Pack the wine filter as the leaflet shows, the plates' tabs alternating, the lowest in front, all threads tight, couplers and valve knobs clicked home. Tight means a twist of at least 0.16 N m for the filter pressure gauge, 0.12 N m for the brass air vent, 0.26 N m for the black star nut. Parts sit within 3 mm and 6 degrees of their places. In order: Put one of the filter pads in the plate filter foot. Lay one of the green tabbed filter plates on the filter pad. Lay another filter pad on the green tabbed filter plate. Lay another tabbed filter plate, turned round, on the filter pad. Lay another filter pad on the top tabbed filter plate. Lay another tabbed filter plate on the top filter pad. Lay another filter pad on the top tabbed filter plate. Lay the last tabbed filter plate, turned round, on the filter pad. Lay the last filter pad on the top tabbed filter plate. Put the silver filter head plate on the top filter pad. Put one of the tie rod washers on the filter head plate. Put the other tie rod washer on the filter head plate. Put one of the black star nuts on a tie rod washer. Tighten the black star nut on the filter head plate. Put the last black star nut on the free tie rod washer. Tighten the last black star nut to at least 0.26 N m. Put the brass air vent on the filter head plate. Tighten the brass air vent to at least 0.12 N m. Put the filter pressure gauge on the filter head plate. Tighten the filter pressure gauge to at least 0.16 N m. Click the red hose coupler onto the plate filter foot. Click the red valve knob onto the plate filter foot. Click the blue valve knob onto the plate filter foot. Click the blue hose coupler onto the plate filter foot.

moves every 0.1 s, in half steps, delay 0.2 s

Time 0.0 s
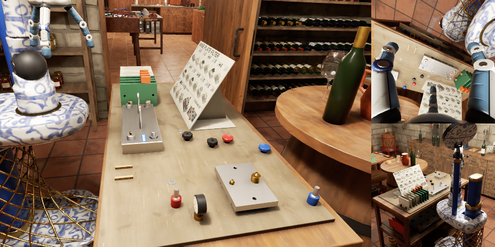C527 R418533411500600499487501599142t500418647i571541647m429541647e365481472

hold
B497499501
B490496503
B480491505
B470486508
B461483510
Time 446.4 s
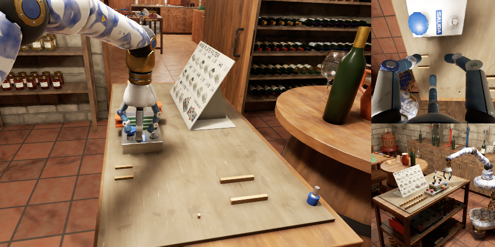C527 R471590405495600503593506463055t500464647i531517646m469517647e441508334

R564492398499500496500
R560494406498500494500
R554494418
R541494435498500497500
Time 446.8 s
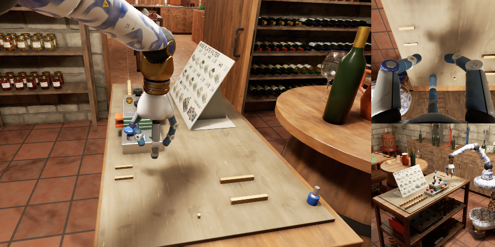C527 R484588383497600503593504463055t500464647i531517646m469517647e443497320

R530494453
R519496471
hold
hold
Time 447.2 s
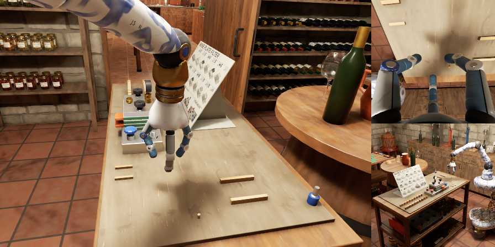C527 R492587371499600502593502463055t500464647i531517646m469517647e444493313

hold
hold
hold
B500498505
B500493513
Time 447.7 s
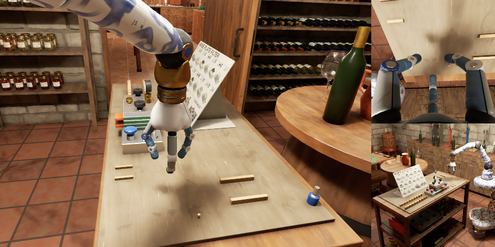C527 R492587370499600502593502463055t500464647i531517646m469517647e444493312

B500488523
B501484532
B501480542
B501475550
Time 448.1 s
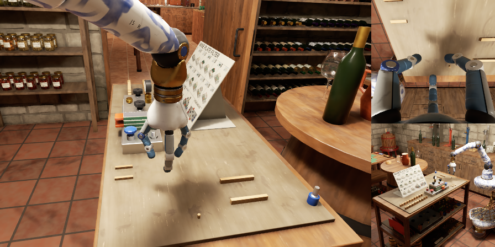C527 R490587372499600502594502467055t500464647i531517646m469517647e445493312

B502471558
B503467565
B503464572
B503462577
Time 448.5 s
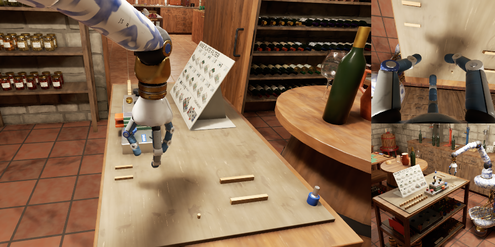C527 R481587375498600502598502482055t500464647i531517646m469517647e445493309

B503460580
B503459583
R502500499 B504458585
B504457585
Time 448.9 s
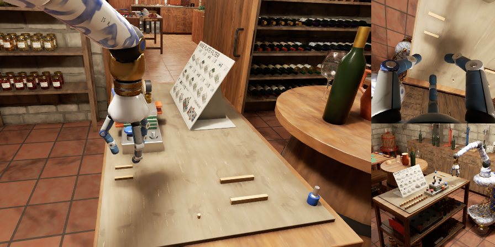C527 R467587378498600501600502504055t500464647i531517646m469517647e447493306

B504457584
B503459582
B503461580
B503463575
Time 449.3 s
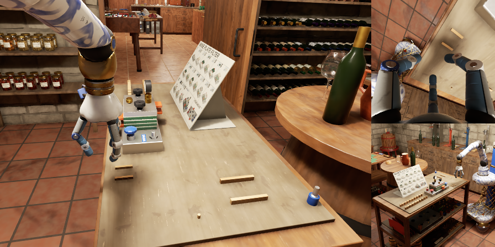C527 R451587377498600501596502528055t500464647i531517646m469517647e449493303

B503465570
B502468563
B502472556
B501476548
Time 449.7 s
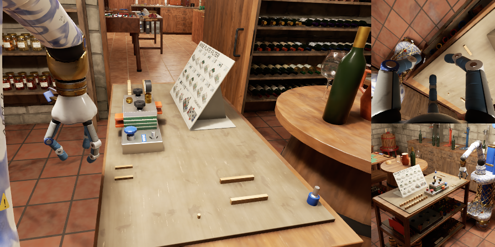C527 R438587374498600500588502548055t500464647i531517646m469517647e452493300

B501480540
B500485531
B500489521
B500494511
